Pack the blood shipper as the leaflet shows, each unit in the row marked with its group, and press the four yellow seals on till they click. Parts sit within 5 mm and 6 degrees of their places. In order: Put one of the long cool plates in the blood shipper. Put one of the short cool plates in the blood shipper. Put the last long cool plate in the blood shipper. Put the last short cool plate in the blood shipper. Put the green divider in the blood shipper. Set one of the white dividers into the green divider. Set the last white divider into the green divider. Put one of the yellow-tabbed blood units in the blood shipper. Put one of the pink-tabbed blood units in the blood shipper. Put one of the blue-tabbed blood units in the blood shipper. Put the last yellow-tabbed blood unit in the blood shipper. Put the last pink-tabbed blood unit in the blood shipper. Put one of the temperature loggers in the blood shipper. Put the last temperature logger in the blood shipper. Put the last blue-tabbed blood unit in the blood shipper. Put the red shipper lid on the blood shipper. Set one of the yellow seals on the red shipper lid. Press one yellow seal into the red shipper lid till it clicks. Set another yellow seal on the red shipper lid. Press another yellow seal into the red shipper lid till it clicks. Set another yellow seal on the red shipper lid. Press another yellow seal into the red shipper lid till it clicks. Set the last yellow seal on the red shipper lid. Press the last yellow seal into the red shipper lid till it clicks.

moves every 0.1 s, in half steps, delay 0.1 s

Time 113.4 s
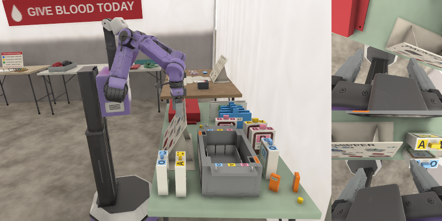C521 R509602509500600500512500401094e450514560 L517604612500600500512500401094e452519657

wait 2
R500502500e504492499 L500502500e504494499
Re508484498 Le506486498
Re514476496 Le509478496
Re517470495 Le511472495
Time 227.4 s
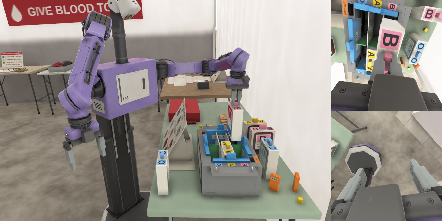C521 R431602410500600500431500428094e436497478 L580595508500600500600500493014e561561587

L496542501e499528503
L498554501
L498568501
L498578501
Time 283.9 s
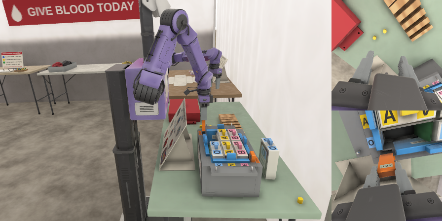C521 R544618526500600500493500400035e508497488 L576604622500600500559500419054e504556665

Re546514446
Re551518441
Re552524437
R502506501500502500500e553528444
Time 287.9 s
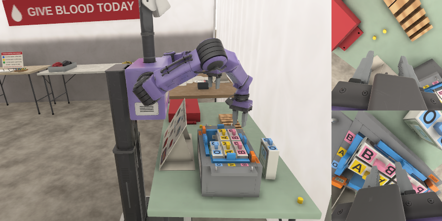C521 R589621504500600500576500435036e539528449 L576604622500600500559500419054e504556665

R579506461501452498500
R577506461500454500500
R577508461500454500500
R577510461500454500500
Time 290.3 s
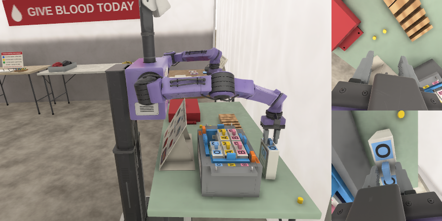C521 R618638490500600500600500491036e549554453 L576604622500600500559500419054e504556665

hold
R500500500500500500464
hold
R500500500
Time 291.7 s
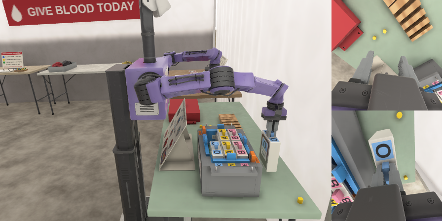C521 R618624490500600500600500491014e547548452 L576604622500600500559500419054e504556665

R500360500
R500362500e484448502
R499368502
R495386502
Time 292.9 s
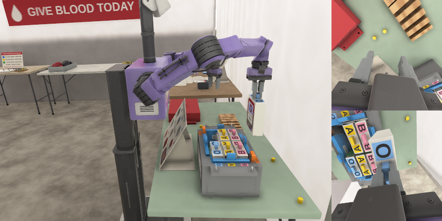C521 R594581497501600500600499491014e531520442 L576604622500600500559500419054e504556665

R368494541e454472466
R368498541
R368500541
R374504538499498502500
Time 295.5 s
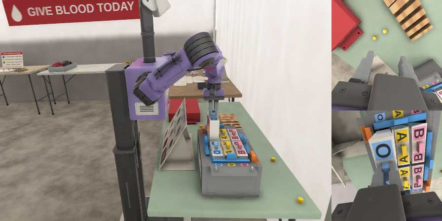C521 R553609510500600501600500493014e528520437 L576604622500600500559500419054e504556665

R497560501e527528513
R498556499
R498562499
R499566497
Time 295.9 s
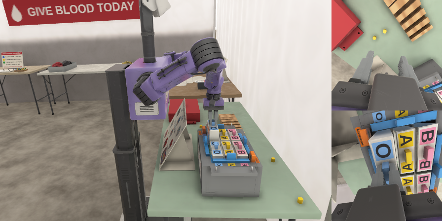C521 R553621510500600501600500493014e533525440 L576604622500600500559500419054e504556665

R498560499
R498544499
R497522501
hold
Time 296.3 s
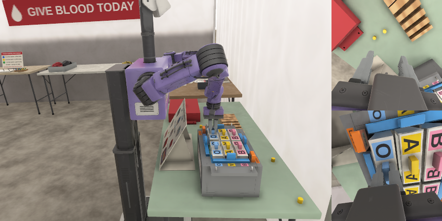C521 R553632510500600501600500493014e537529442 L576604622500600500559500419054e504556665

R498500499
hold
hold
R499504497500502500522 L488510519500494500492
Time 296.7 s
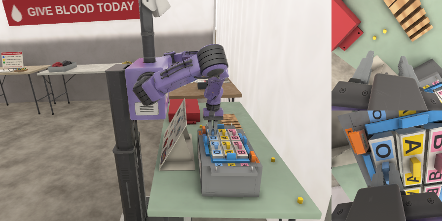C521 R553633510500600500600500493014e538529443 L576604622500600500559500419054e504556665

R499500497 L474520541500486500500
R498476499e490494487 L457534567500478500500
R500448500 L446542584500472500500
R499430493 L439548594500470500500
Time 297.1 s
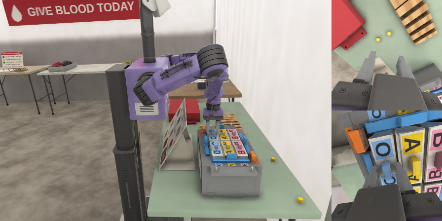C521 R553631510500600500600500492036e537529443 L572608629500600500566500425046e498560666

R498428478 L437550599500468500500
R497436451 L437550599500466500500
R497444423e434492419 L436550601502466501500
R495454396e419508399 L436550601502466501500
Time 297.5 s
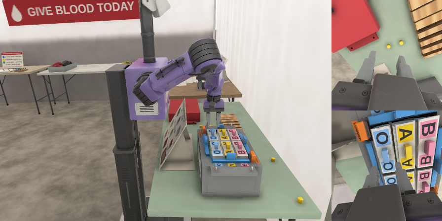C521 R553619505501600500600499492036e531524437 L561616647501600500579499439046e482571666

R493462380e405524389 L436550601502466501500
R492470369e395536393 L436552601500466500500
R491478366e388552399 L436552601500468500500
R491482366e384568409 L436552601500468500500
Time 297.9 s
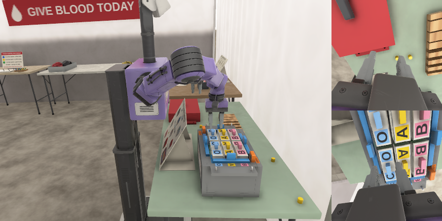C521 R552612485501600501600499492036e515527418 L550625664501600500590499456046e468579663

R492484367e384586419 L436552601502466501500
R493484365e387604434 L436552601502466501500
R493486365e390628446 L437554599502466501500
R493486365 L440556597502468501500
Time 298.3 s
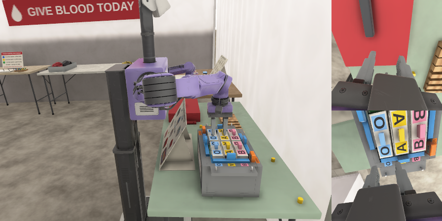C521 R551609462501600502600499492036e494541403 L539634682500600500597500475046e459584658

R491486364 L446558588502470501500
R491486364 L458556569502476501500
R493486365e442596509 L471552549500482500500
R492486367e450558510 L487536527
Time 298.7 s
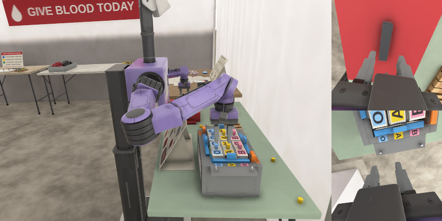C521 R549606439501600502600499492036e478567399 L530644696500600500600500491046e457588655

R493486371
R493488387
R495490409
R495496444 L500498500
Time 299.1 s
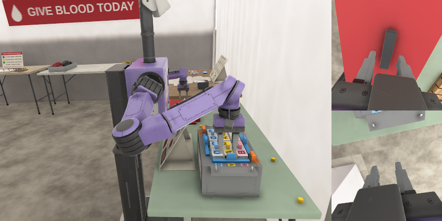C521 R548604417501600501600499492036e470576401 L529648698500600500600500494046e457589655

R498498473
R499500491497500501500
hold
hold
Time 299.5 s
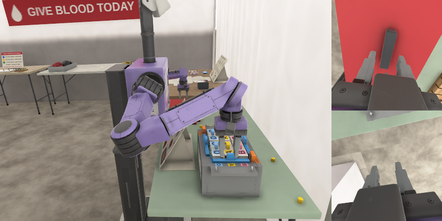C521 R548603414500600500600500492036e469577401 L529648698500600500600500494046e457589655

L503524499e504514495
R500500500 L504548500502500501500e509520495
L504562500e511522494
L504556502e509518495
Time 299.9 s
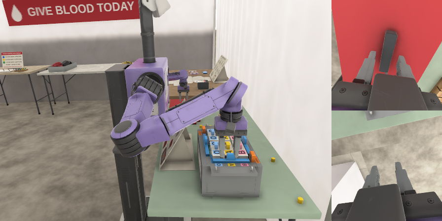C521 R548603414500600500600500492036e469577401 L529654698500600500600500494046e459592654

L502536501
L500518500
hold
L498502499
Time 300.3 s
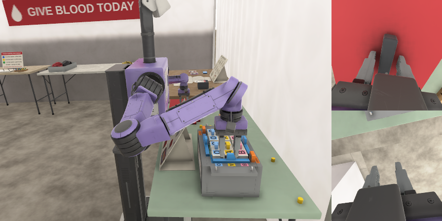C521 R548603414500600500600500492036e469577401 L530658698500600501600500494046e459593654

hold
L500502500500500500460
L500502500500500500460
L500500500500500500466
hold
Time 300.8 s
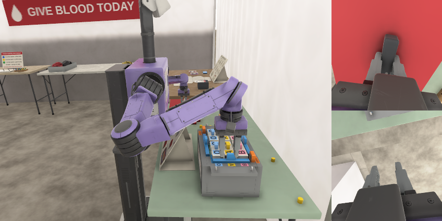C521 R548603414500600500600500492036e469577401 L529659698500600501600500494023e459593654

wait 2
L500488500
L500472500
L500444500e492484503
L501416498e491476507
L501388498e491466511
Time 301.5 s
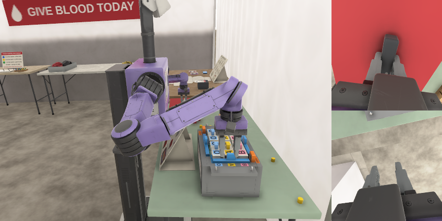C521 R548603414500600500600500492036e469576401 L529655699500600500600501494023e459592654

L501370498e490460513
L500360500e493452517
L500358500e497448518
L500358500e500444520
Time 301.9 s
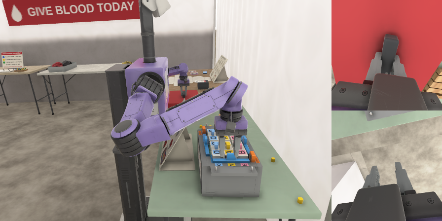C521 R548603414500600500600500492036e469576401 L529632698500600500600500494023e457583657

L501356498e505442519
L501356498
L501358498
L503368499
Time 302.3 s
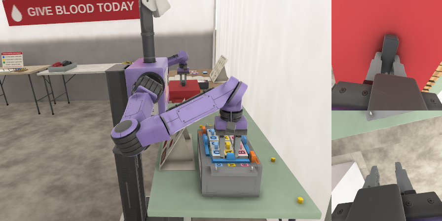C521 R548603414500600500600500492036e469576401 L529611698500600500600500494023e457576660

L505380493
L516400478501510498500
L527420457501522498500
L541442433500536500500
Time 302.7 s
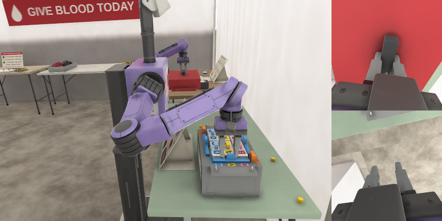C521 R548603414500600500600500492036e469576401 L530590697500600500600500493023e459564662

L552460416500542500500
L559474405500546500500
L562486402500548500500
L561492400500548500500
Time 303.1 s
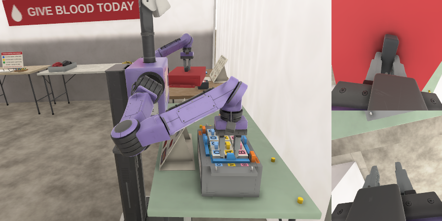C521 R548603414500600500600500492036e469576401 L538582684500600500595500470023e463559663

L561496400500548500500
L560498397500548500500
L559498399500548500500
L558498396500548500500
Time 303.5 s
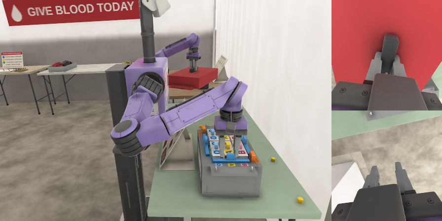C521 R548603414500600500600500492036e469576401 L549582667500600501583501444023e471558666

L554498395498548499500
L551500393498548499500
L546500394500546500500
L543498392500546500500
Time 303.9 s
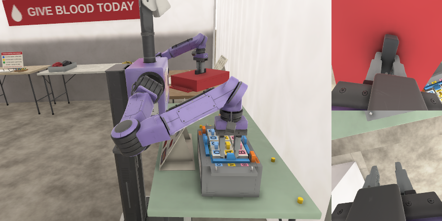C521 R548603414500600500600500492036e469576401 L558582649500600500563500422023e483558667

L539498391500546500500
L536498387500548500500
L532498388500548500500
L528498386498548499500
